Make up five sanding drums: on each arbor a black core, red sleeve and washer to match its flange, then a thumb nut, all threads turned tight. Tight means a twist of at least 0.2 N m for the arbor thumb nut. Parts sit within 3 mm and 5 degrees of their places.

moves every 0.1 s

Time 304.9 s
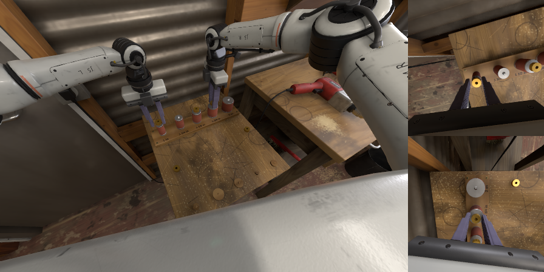C555 R510610372500600500541500409034e557524317 L452609343500600500590500545035e406535284 E488555

R500500500500446500500e501500500 L500500500500445500500
R500500500500446500500 L500500500500445500500
R499500500500445500500 L500500500500444500500
R500501500500445500500 L500501500500444500500
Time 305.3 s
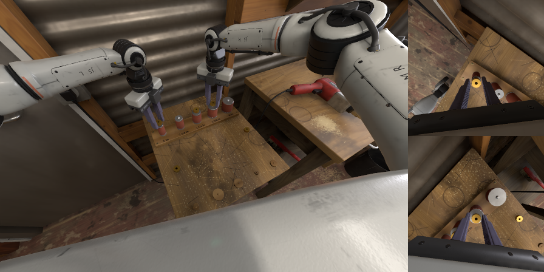C555 R510610372500600500595500468034e557526317 L452610343500600500527500596035e406535284 E488555

R501500501500445500500 L500500500500445500500
R500499500500445501500 L500500500500445500500
R499500500500446501500 L500500500500445500500
R500500500500446500500 L500500500500445500500
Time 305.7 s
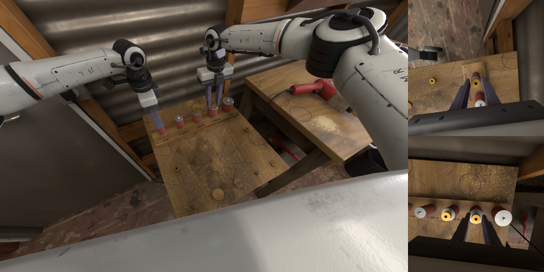C555 R510610372500600500588500547034e559528318 L452610343500600500447501585035e406535284 E488555

R500500500500445500500 L500500500500445501500
R500500500500445500500 L500500500500444501500
R500500500500445500500 L500500500501444500500
R500500500500446500500 L500500500501445500500
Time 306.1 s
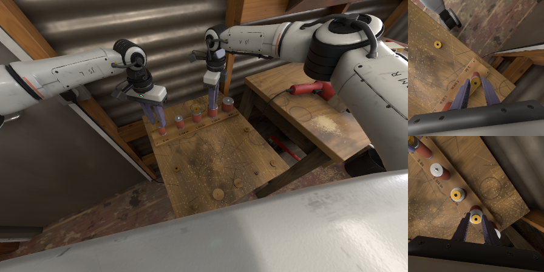C555 R510610372500600500525500597034e559529318 L452610343500600500402500518035e406535284 E488555

R500500500500446500500 L500500500500445500500
R500500500500445500500e498500501 L500500500500445500500
R500500500499445500500 L500500500500445500500
R500499500500445500500 L500500500500444500500e501496501
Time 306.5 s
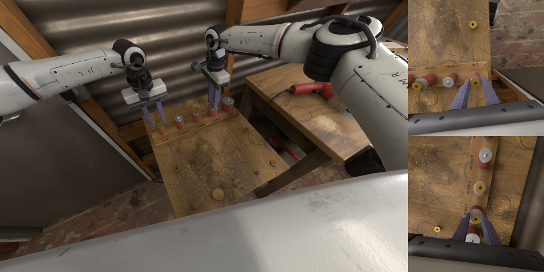C555 R510610372500600500446500584034e559530318 L452610343500600500420500440035e405535284 E488555

R500500500500445500500 L500500500500444500500
R500500500500446500500 L500500500500445500500
R500501499500446500500 L500501500500445500500
R500500500500445500500 L500501500500445500500
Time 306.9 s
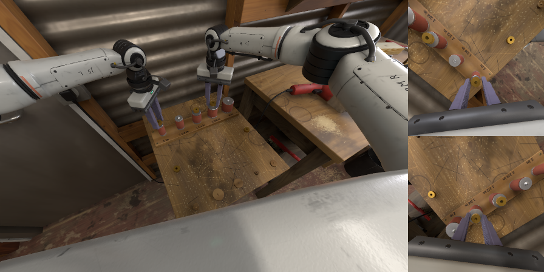C555 R510610372500600500402500518034e560531318 L452610343500600500491500400035e406535284 E488555

R500500500500445500500 L500500500500445500500
R500500500500449500500 L500500500500448500500
R500500500500468500500 L500500500500467500500
hold
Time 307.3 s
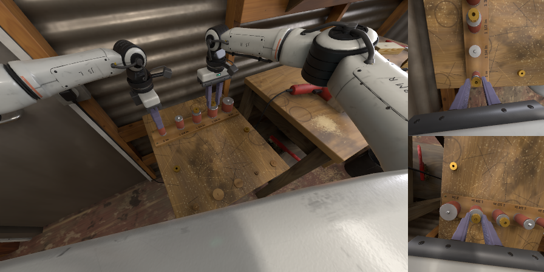C555 R510610372500600500411500454034e561532318 L452611343500600500555500416035e406535284 E488555

hold
R500500500500500500480 L500500500500500500479
hold
hold
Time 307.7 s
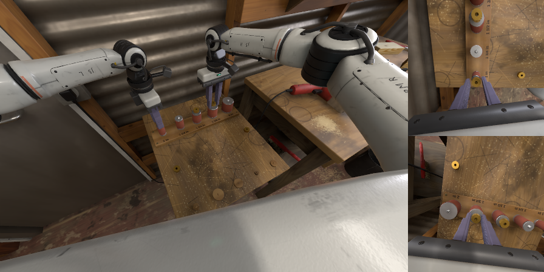C555 R510610372500600500413500450024e560532318 L452611343500600500558500419035e406535284 E488555

hold
hold
hold
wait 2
R500500500500521500500 L499500501500522500500
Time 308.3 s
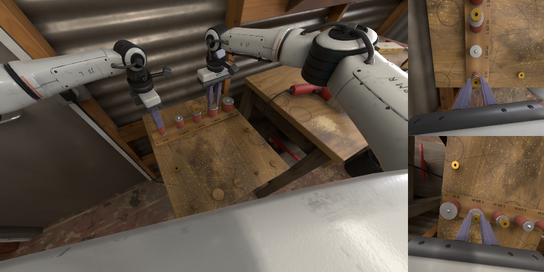C555 R510610372500600500413500450024e560532318 L452611343500600500558500419025e406535284 E488555

R500500500500543499500 L499500501500544500500
R500500500500551499500 L500500501500551500500
R500500500500551500500e498494500 L500500500500552500500
R500500500500551500500 L500500500500552500500
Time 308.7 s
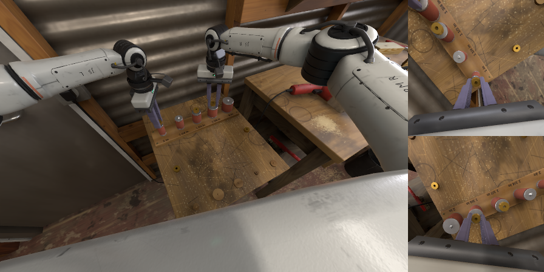C555 R510610372500600500402500518024e560531318 L452610343500600500492500400025e406535284 E488555

R500500500500551500500 L500500500500552500500
R500500500500551500500 L500500500500552500500
R500500500500551500500 L500500500500552500500
R500500500500551500500 L499500500500552500500
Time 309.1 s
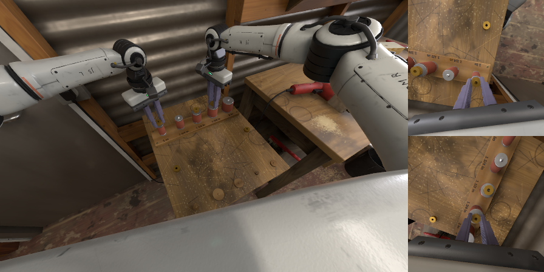C555 R510610372500600500442500581024e560530318 L452610343500600500424500435025e406535284 E488555

R500500500500551500500 L499500499500552500500e500496501
R500500500500551500500 L499500499500551500500
R500500500500551500500 L499500499500551500500
R500500500500551499500 L499500499500552500500
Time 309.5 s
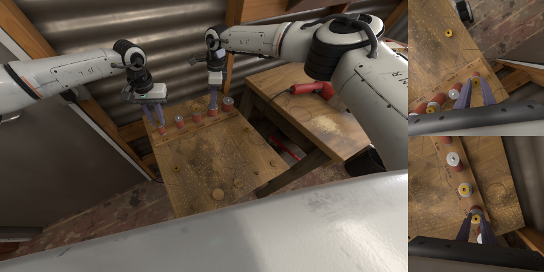C555 R510610372500600500514500599024e559529318 L452610343500600500400500507025e406535284 E488555

R500500500500551499500 L499500499500552500500
R500500500500551500500 L498500499500552501500
R500500500500551500500 L498500499500552501500
R500500500500551500500e497494500 L498500499500552501500
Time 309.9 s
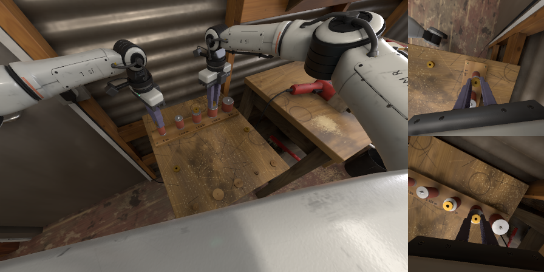C555 R510610372500600500573500569024e559528318 L452610343500600500427500569025e406535284 E488555

R500500500500551500500 L498500499500551501500
R500500500500551499500 L498500500500551501500
R500500500500551499500 L498500500500552501500
R500500500500551499500 L498500500500552501500
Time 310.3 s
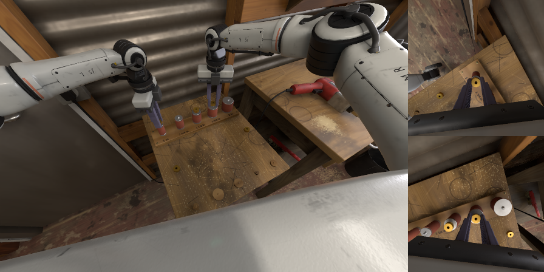C555 R510610372500600500599500489024e558526317 L452610343500600500506500600025e406536284 E488555

R500500500500551499500 L498500500500552501500
R500500500500551499500 L498500500500552500500
R500500500500551499500 L498500500500551500500
R500500500500551499500 L498500501500551501500
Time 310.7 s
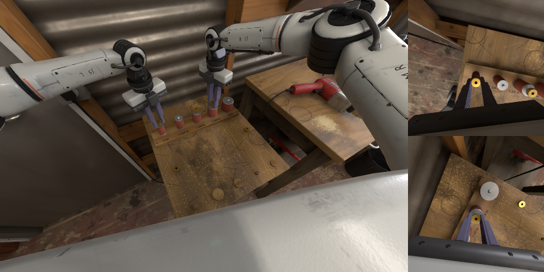C555 R510610372500600500564500423024e557525317 L452610343501600500574500567025e405536284 E488555

R500500500500551499500 L498501501500552501500
R500500500500551499500 L498501501500552500500
R500500500500551500500e495493500 L498501501500552500500
R500500500500551500500 L498501501501552500500
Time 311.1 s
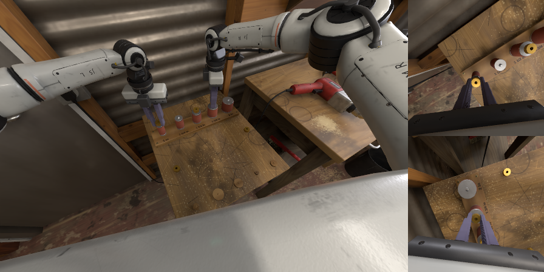C555 R510610372500600500493500400024e556523317 L452611343500600499600500495025e406537284 E488555

R500500500500548499510 L499501501501548500510
R500500500500530500500 L499501501500530500500
R500500500500510500500
hold
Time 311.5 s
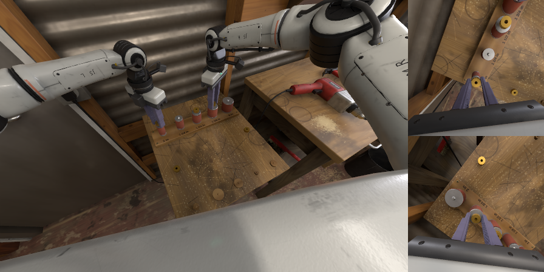C555 R510611372500600500449500414034e555522317 L452611343500600500587500451035e406537284 E488555

L500500500
R500500500500500500500
hold
hold
R500500500500479500500 L500500500500479500500
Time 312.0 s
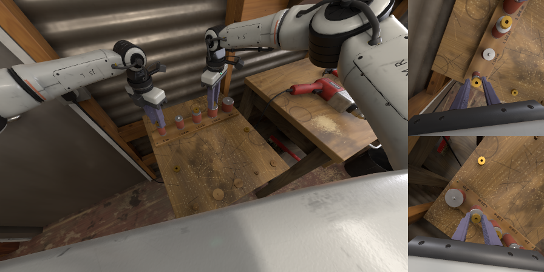C555 R510611372500600500449500414034e555522317 L452611343500600500587500451035e406537284 E488555

R500500500500457500500 L500500500500457500500
R500500500500449500500 L500500500500449500500
R500501500500449500500 L500500500500448500500
R500501500500449500500e502503500 L500500500500448500500e501496500
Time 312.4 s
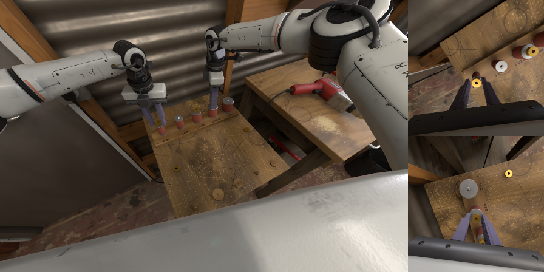C555 R510611372500600500517500401034e557524317 L452611343500600500598500519035e405537284 E488555

R500500500500449500500 L500500500500448500500
R500499500500449500500 L500500500500448500500
R500500500500449500500 L500500500500448500500
R501500500500449500500 L500500500500449500500
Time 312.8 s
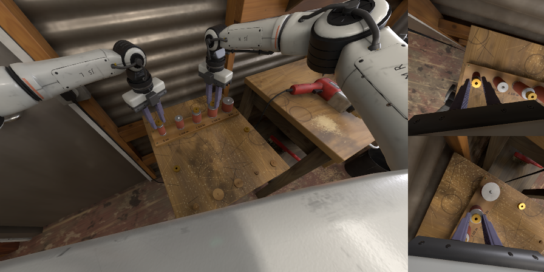C555 R510610372500600500581500441034e557525317 L452611343500600500556500583035e406536284 E488555

R500500500500449500500 L500500500500449500500
R500500500500449500500 L500500500500448500500
R500500500500449500500 L500500500500448500500
R500500500499449500500 L500500500500448500500
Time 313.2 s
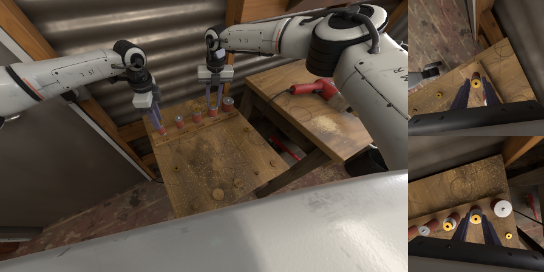C555 R510610372500600500599500513034e558527317 L452611343500600500482500598035e406536284 E488555

R500500500499449500500 L500499500500448500500
R499501500500449501500 L500500500500449500500
R500500500500449501500 L500500500500449500500
R500500500500449500500 L500500500500448500500
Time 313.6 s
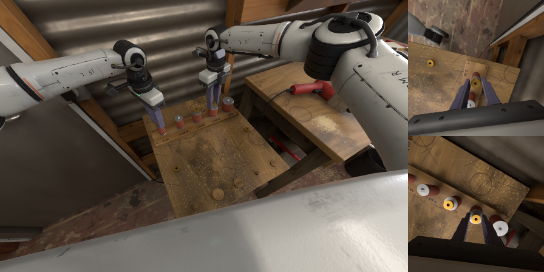C555 R510610372500600500562500579034e559529318 L452611343500600500418500558035e406536284 E488555

R500500500500450500500 L500500500500448500500
R500500500500450500500e500500500 L500500500500448500500e500497499
R501500500500449500500 L500500500500448500500
R500500500500449500500 L500499500500449500500
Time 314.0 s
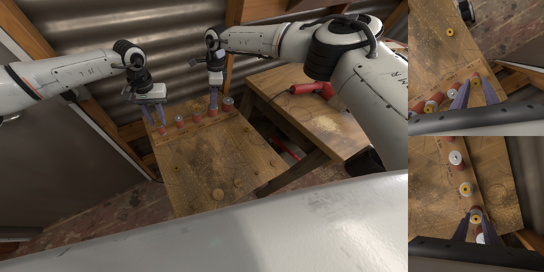C555 R510610372500600500490500600034e559529318 L452610343500600500401500483035e406535284 E488555

R500500500499449500500 L500499500500449500500
R500500500499449500500 L500500500500448500500
R499500500500449501500 L500500500500448500500
R500500500500449501500 L500500500500448500500
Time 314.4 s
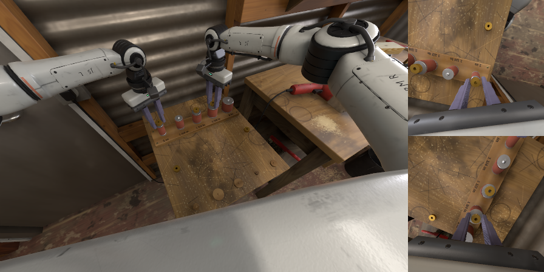C555 R510610372500600500424500565034e560531318 L452610343500600500441500419035e405535284 E488555

R500500500500449500500 L500500500500448500500
R500501500500449500500 L500500500500449500500
R500500500500449500500 L500500500500449500500e501496502
R501500500500449500500 L500500500500448500500
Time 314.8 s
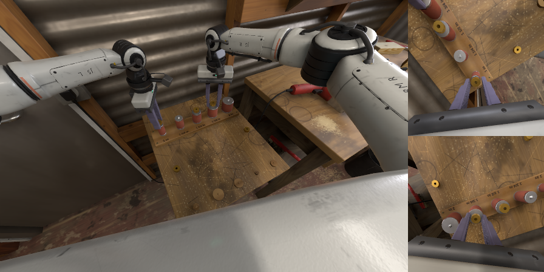C555 R510610372500600500400500494034e560532318 L452611343500600500515500401035e405535284 E488555

R500500500500452500500 L500499500500452500500
R500500500500470500500 L500500500499470500500
L500500500499489500500
R500500500
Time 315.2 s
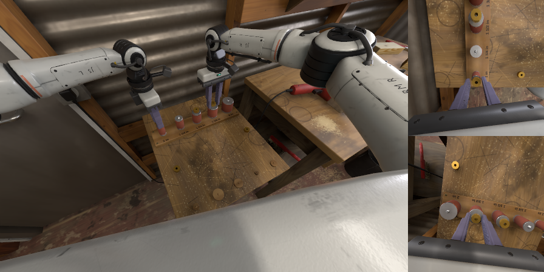C555 R510611372500600500413500450034e560533318 L452610343500600500558500419035e406534284 E488555

R500500500500500500480 L500501500500500500480
hold
L500500500
hold
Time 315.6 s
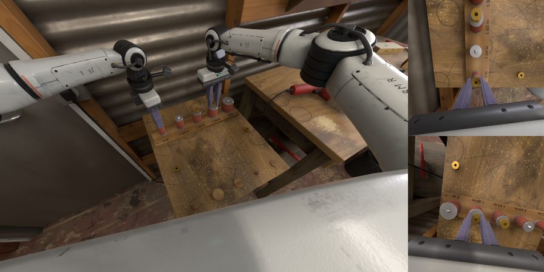C555 R510610372500600500413500450024e560533318 L452611343500600500558500419025e406535284 E488555

hold
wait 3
R500500500500523500500e499496500 L499500501500524500500
R500500500500546500500 L499500501500547500500
R500500500500554499500 L499500501501555500500
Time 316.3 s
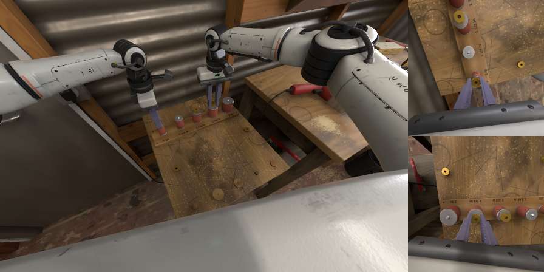C555 R510610372500600500402500482024e560532318 L452611343500600499528499404024e406535284 E488555

R500500500500554499500 L500500500501555500500
R500500500500555500500 L500500500500556500500
R500500500500555500500 L500500500500556500500
R500500500500555499500 L500500500500556500500
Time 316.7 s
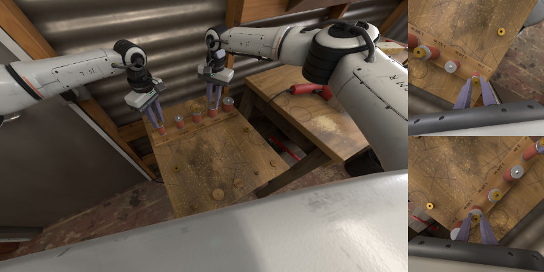C555 R510610372500600500419500559024e560531318 L452611343500600500447500415024e406535284 E488555

R500500500500555499500 L499500500500555500500
R500500500500555500500e497495501 L499500500500555500500
R500501500500555500500 L499500499500555500500
R500501500500555499500 L499500499500556500500
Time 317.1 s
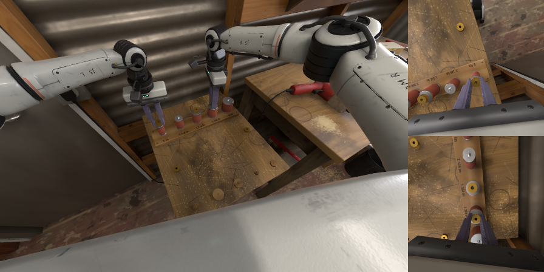C555 R510611372500600500489500599024e559530318 L452611343500600500402500482024e406536284 E488555

R500501500500555499500 L499500499500556500500
R500501500500555500500 L499500499500555500500
R500501500500555500500 L498500499500555500500
R500501500500554500500 L498500499499555501500
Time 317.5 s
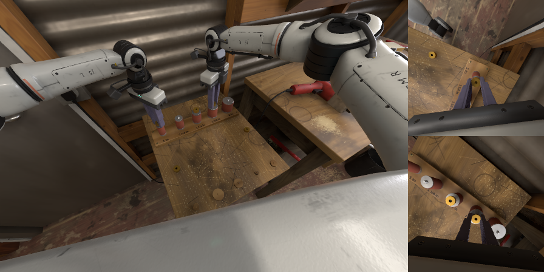C555 R510611372500600500566500575024e559529318 L452611343501600501420500561024e405536284 E488555

R500501500500554500500 L498500499499556501500
R500501500500555499500e497495499 L498500499500556501500
R500501500500555499500 L498500500500555500500
R500501500500555499500 L498500500500555500500
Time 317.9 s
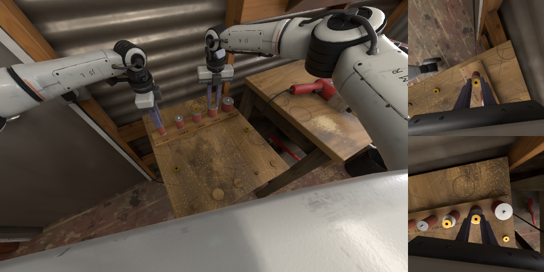C555 R510611372500600500600500503024e558527318 L452611343500600500492500600024e406537284 E488555

R500501500500555499500 L498500500500555501500
R500501500500555499500 L498500500500555501500
R500501500500555499500 L498500500500555501500
R500501500500554499500 L498500501500555501500
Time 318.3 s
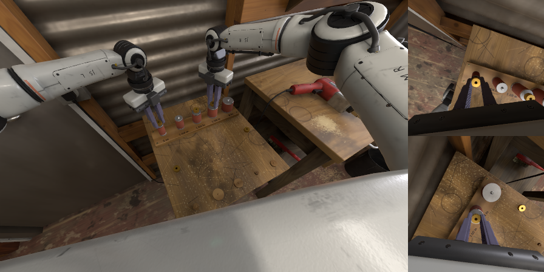C555 R510611372500600500577500436024e558526317 L452611343500600500560500580024e405537284 E488555

R500501500500554499500e494493499 L498500501500556500500
R500501500500555499500 L498500501500556500500
R500501500500555499500 L498500501500555501500e500495500
R500501500500555500500 L498500501500555501500
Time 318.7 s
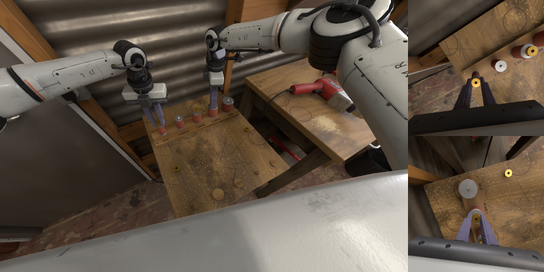C555 R510610372500600500496500400024e556523317 L452610343500600500600500499024e406536284 E488555

R500501500500551500510 L499500501500551501510
R500501500500532500500 L499500501500532500500
L499500501500512500500
hold
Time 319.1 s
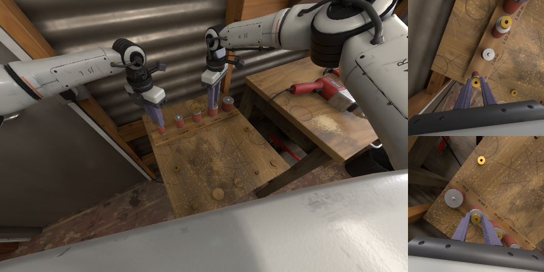C555 R510610372500600500449500414034e556521317 L452610343500600500587499451026e406535284 E488555

R500499500500500500500
R500499500
hold
hold
